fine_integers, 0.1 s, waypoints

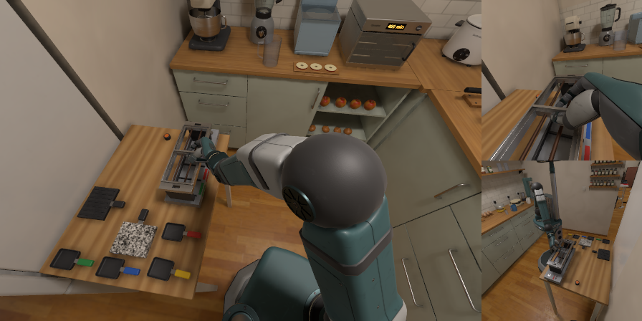R 251 597 127, -29 74 -61, 92 40 5, 3, tips 16 34 124, 16 59 126, 6 45 63. Base. Head 33 56. Camera 0 213 698, 47 30 -83, 54 -84 0
25131,59670,12660,-12475,-19548,-6693,299,1554,3409,12408,1620,5930,12565,618,4486,6304,0,0,0,5750,9788

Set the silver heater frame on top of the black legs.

25141,59575,11738,-12503,-19527,-6733,0,1876,5193,11798,1854,4228,11899,613,4486,6295,0,0,0,5651,9804
